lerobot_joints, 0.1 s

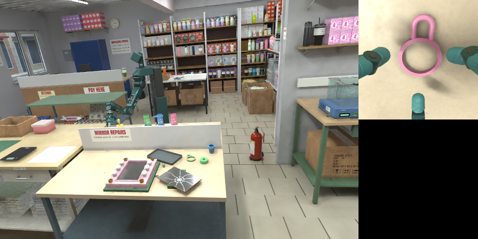R joints -37 42 87 15 -92 162, 496 350 46, -1 0 -100, -49 -87 0, 76, tips 0 -46 152, 40 23 152, -40 23 152. Torso joints 587. Base. Camera 698 2450 827, -37 -86 -35, -90 42 -9
{"j1.pos": -36.9, "j2.pos": 41.7, "j3.pos": 87.4, "j4.pos": 15.4, "j5.pos": -91.6, "j6.pos": 161.9, "grip.pos": 52, "thumb_x.pos": 0.0, "thumb_y.pos": -46.4, "thumb_z.pos": 152.0, "index_x.pos": 40.2, "index_y.pos": 23.2, "index_z.pos": 152.1, "middle_x.pos": -40.1, "middle_y.pos": 23.1, "middle_z.pos": 151.8, "t1.pos": 586.7, "forward.pos": 0.0, "left.pos": 0.0, "turn_left.pos": 0.0}

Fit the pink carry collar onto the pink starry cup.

{"j1.pos": -36.7, "j2.pos": 41.4, "j3.pos": 87.2, "j4.pos": 14.8, "j5.pos": -91.1, "j6.pos": 162.1, "grip.pos": 52, "thumb_x.pos": 0.0, "thumb_y.pos": -46.7, "thumb_z.pos": 152.1, "index_x.pos": 40.6, "index_y.pos": 23.2, "index_z.pos": 152.1, "middle_x.pos": -40.5, "middle_y.pos": 23.1, "middle_z.pos": 151.9, "t1.pos": 586.7, "forward.pos": 0.0, "left.pos": 0.0, "turn_left.pos": 0.0}
